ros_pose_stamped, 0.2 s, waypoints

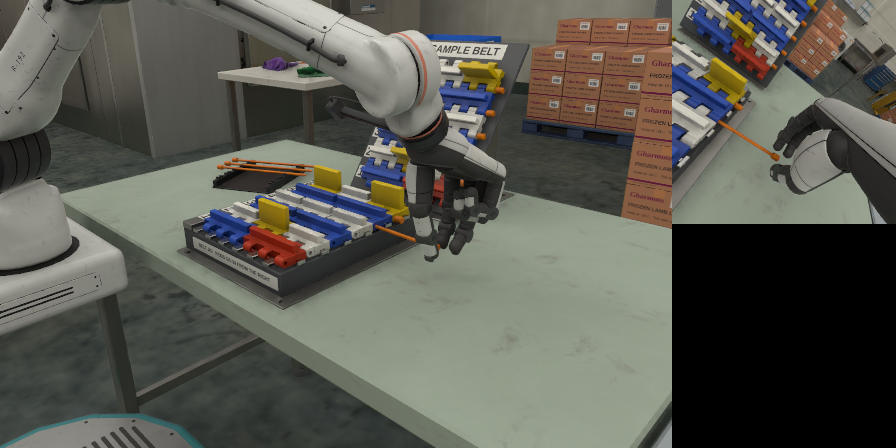R 475 -547 58, -1 1 -100, 100 -1 -1, 22, tips 21 44 177, 34 88 178, 9 87 178, -14 58 85, -31 57 78. Base. Camera -164 -1003 402, 64 68 -37, 72 -69 -3
pose: {position: {x: 0.4753, y: -0.5473, z: 0.0580}, orientation: {x: -0.709, y: -0.705, z: 0.000, w: 0.005}}
gripper: {position: 0.0219}
thumb: {thumb_x: 0.0213, thumb_y: 0.0442, thumb_z: 0.1767}
index: {index_x: 0.0343, index_y: 0.0882, index_z: 0.1782}
middle: {middle_x: 0.0089, middle_y: 0.0866, middle_z: 0.1776}
ring: {ring_x: -0.0138, ring_y: 0.0584, ring_z: 0.0853}
little: {little_x: -0.0309, little_y: 0.0567, little_z: 0.0775}
base: {forward: 0.0000, left: 0.0000, turn_left: 0.000}

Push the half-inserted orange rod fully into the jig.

pose: {position: {x: 0.4634, y: -0.5734, z: 0.0584}, orientation: {x: -0.707, y: -0.707, z: 0.001, w: 0.004}}
gripper: {position: 0.0215}
thumb: {thumb_x: 0.0214, thumb_y: 0.0448, thumb_z: 0.1763}
index: {index_x: 0.0342, index_y: 0.0875, index_z: 0.1780}
middle: {middle_x: 0.0089, middle_y: 0.0870, middle_z: 0.1776}
ring: {ring_x: -0.0139, ring_y: 0.0581, ring_z: 0.0901}
little: {little_x: -0.0309, little_y: 0.0567, little_z: 0.0815}
base: {forward: -0.0001, left: 0.0000, turn_left: 0.000}
